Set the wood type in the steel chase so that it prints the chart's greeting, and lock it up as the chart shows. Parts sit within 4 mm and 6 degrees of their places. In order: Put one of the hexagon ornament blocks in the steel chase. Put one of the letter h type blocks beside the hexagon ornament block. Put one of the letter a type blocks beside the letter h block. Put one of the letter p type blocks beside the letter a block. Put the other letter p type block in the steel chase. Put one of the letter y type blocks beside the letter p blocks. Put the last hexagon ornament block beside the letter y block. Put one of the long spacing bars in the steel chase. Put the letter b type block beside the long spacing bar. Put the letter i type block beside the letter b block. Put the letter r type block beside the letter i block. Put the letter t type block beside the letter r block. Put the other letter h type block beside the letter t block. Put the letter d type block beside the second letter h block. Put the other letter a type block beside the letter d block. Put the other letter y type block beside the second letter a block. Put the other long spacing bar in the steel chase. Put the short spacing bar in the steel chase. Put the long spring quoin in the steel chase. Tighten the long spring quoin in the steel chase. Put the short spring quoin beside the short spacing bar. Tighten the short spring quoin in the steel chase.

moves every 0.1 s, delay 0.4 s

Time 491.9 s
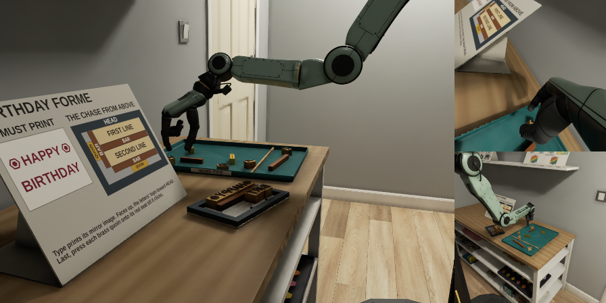C514 R462571546494600497406494466019t520529649i520583650m508552589r487548579e575510539

R497500504
R500500501
hold
hold
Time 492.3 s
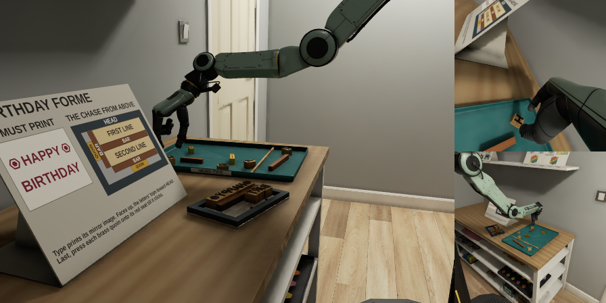C514 R456571554496600498410495456019t520529649i520583650m508552589r487548579e565502545

R501504497t500503500i500497500
R502508494500499500500t500504499i500496499
R502514492t500501500i500499500
R502517493t500501500i500498500
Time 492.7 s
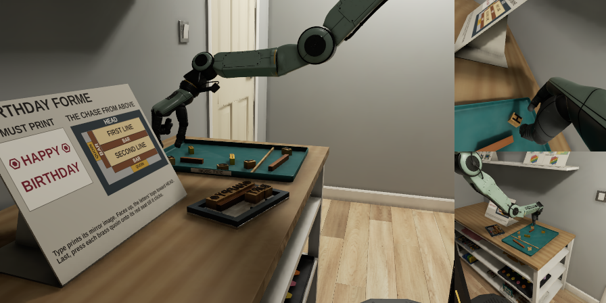C514 R456572555496600498411495455019t520529649i520583650m508552589r487548579e563500546

R501516496t500504499i500495499m500500499r500501499
R500512499t499500500i500499500m500500501r500501500
R500506500t499500500r500500501
Rt500498501
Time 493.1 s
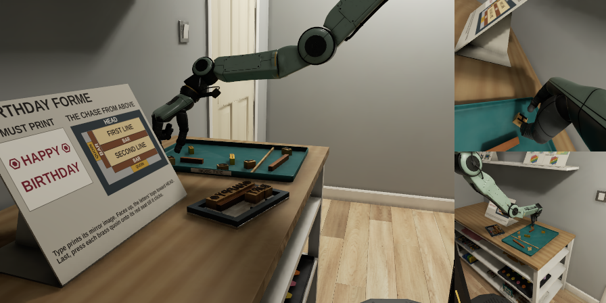C514 R457576552496600498411496455015t520532648i520581650m508552589r487548579e563501546

hold
hold
Rt500502500i500499500
Rt500506500i500496500
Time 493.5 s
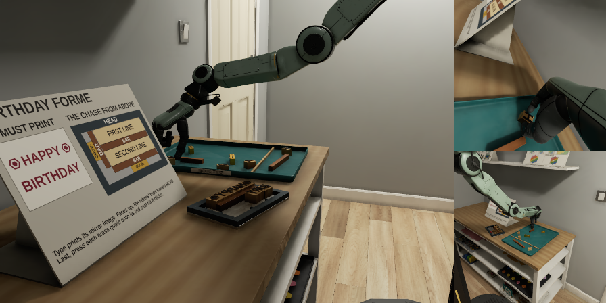C514 R457581552496600498411496455014t519533648i521580650m508552590r487549580e562500545

Rt500506500
Rt500505500i500495500
Rt500505500i501495500
Rt500505500i501495500
Rt500502499i500498499r500500499
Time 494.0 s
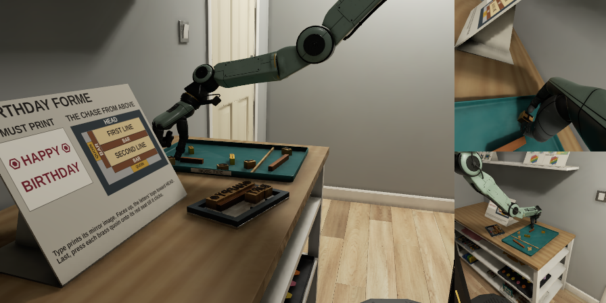C514 R457581552496600498411495455010t519535649i521578650m508552590r487548580e562500545

Rt501506498i501495498m500500498r500500498
Rt501510497i501491497m500499496r500500496
Rt501510497
R500499500t501510497i501491498m500500496r500500496
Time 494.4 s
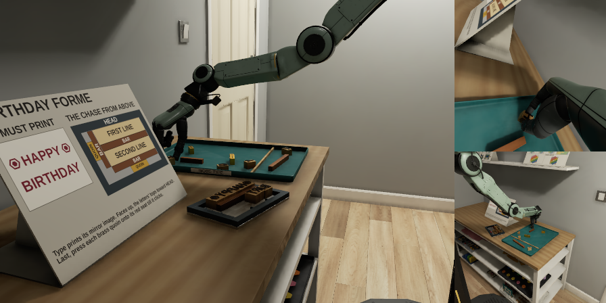C514 R457580552496600498411495455006t519539649i521575651m508552590r487548580e562500545

R500493500t501510497m500500496r500500497
R500487500m500500496r500500497
R502480498500500499500i502490497m500500496r500500497
R503476495500499499500
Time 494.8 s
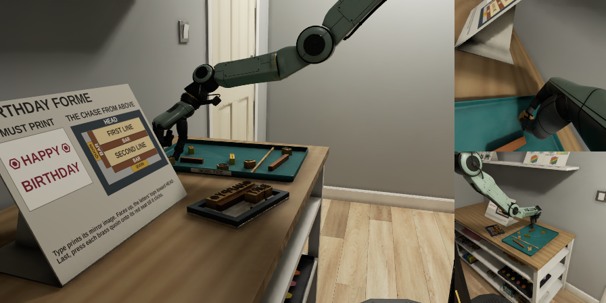C514 R457581552496600498411495455004t520540649i521574650m508551586r487548576e562500545

R508481485501498498500m500500496r500501497
R514491475502496496500
R519496465503495494500m500500497r500501497
R523497458503494493500
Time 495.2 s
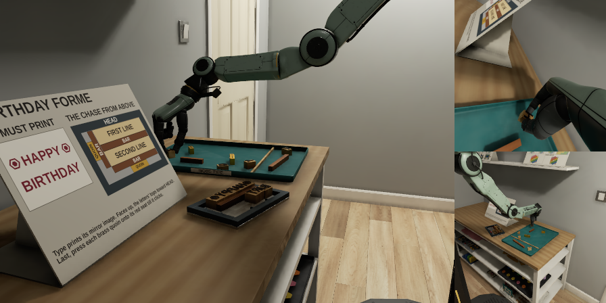C514 R458572551496600498411496454004t520540649i521574650m508552581r487548572e565503544

R525499455504493493500m500501498r500501498
R525499455504493493500
R525499455504493493500m500502499r499502499
R525500455504493494500
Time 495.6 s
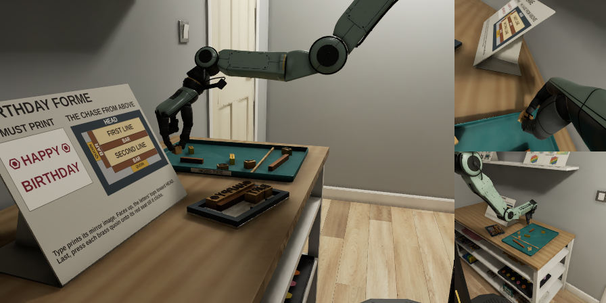C514 R465569539502600502414503449004t520540649i522574650m508552578r487549569e569507539

R525501455504493494500
R525500455504493493500
R526501456504494493500
R525502456504494494500
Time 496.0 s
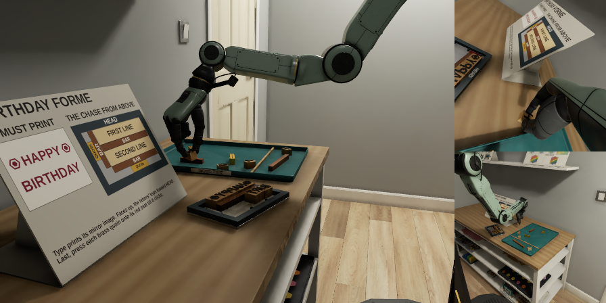C514 R478569517512599510422516440005t520540649i522574650m508554576r486551567e577513527

R525502455504493495500
R526503455505493495500
R526504456505493494500
R525503456505494494500
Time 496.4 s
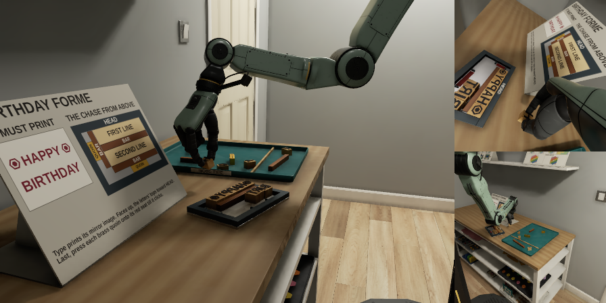C514 R489569497520596519430527434005t520540649i522574650m508554576r486552567e581514519

R523503457505494495500
R522504461504494496500
R517503472503496497500
R510501483502498498500
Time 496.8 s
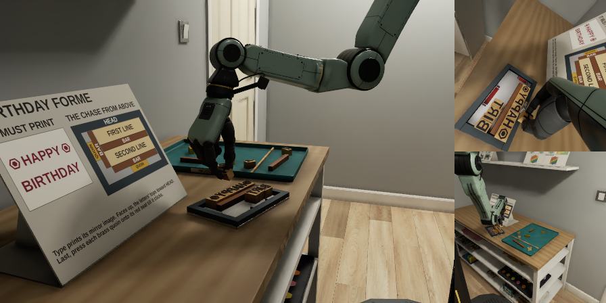C514 R501570477525592529440538430005t520540649i522574650m508554576r486552567e583515511

R504500492
R501500498
hold
hold
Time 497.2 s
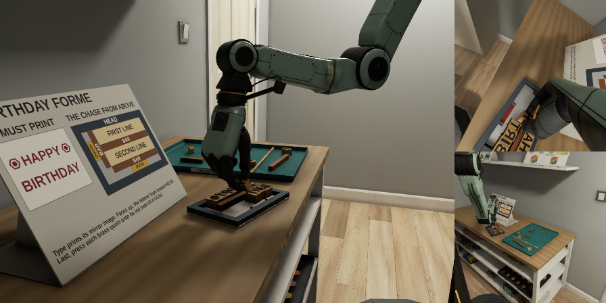C514 R508572465527589536446545429005t520540649i522574650m508554576r486552567e583514505

R500502501t502510497
R500505501499501500500
R500510502499502500500
R500513502
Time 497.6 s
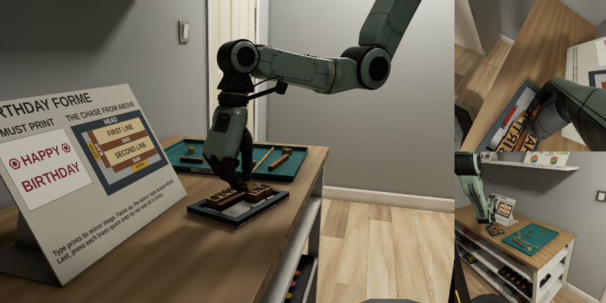C514 R508572464527589536446545429005t520540649i522574650m508554576r486552567e583513504

R500513501
R501512500
R501508501
R502504502
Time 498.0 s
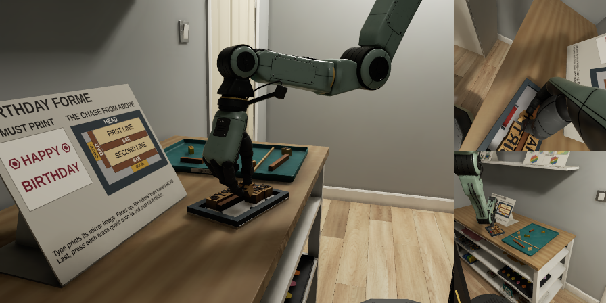C514 R508575464528590535445545429005t520540648i522574650m508554576r486552567e583514504

R502501503
R502501503
R501501501
R500501499
